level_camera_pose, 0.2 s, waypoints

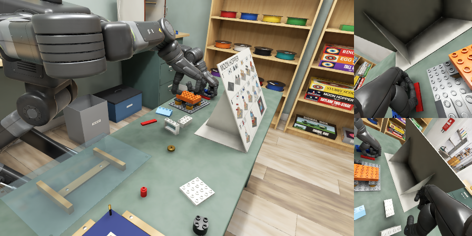R 58 276 658, 1 100 -1, 99 -1 17, 24, tips 17 19 106, 16 74 108, 6 43 74, -10 40 66, -22 39 59. L 192 412 975, 0 100 -1, -91 0 41, 0, tips 17 -39 105, 20 -50 106, 7 -44 67, -10 -41 60, -22 -40 54. Base. Camera 1173, 4 49 87, 100 -8 0
R515569414501600499599499517024t500500500i500500500m500500500r500500500l500500500 L548603494500600499409500541000t500500500i500500500m500500500r500500500l500500500 B500500500

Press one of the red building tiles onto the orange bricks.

R515569414501600499599500517024m500500499l501500499 L552604494500600500409500540000t501495499i500502500m500500499r500499498l500499498
